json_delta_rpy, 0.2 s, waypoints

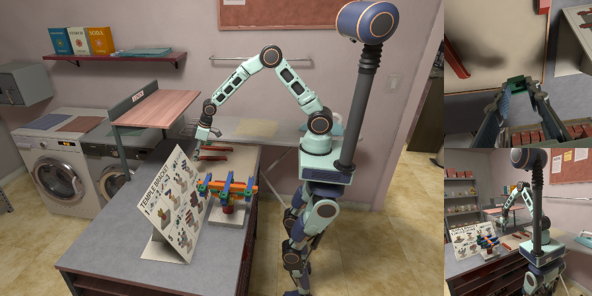R 617 67 130, 30 6 -95, -20 98 0, 31. Base. Camera 182 1160 844, 22 -84 -50, -97 -24 -3

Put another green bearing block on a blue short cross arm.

{"arm": {"position": {"x": -87.1, "y": 102.0, "z": 100.0}, "rotation": {"roll": -0.4, "pitch": 1.0, "yaw": -8.2}, "grip": 0.16}, "base": {"forward": 0.1, "left": 0.0, "turn_left": 0.0}}
